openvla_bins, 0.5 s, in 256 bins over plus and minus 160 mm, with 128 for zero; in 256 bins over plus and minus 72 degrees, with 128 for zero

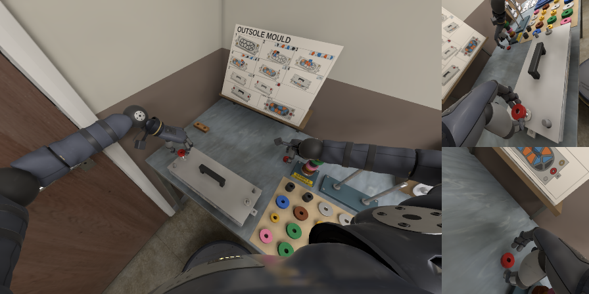R 317 44 717, 0 61 79, 35 -74 57, 47, tips 15 16 124, 23 78 125, 6 78 125, -10 40 66, -21 39 60. L -168 20 650, 0 61 79, -99 12 -9, 26, tips 15 -25 124, 24 -67 125, 6 -67 125, -10 -42 57, -22 -42 51. Base. Head -14 52. Camera 630, 0 -62 -79

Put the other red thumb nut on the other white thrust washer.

128 138 140 128 128 127 81 128 135 128 128 120 128 128 120 128 128 128 128 128 128 128 129 134 137 124 129 127 31 129 128 128 128 129 128 128 128 128 128 128 128 127 127 127 128 128 128 128 128
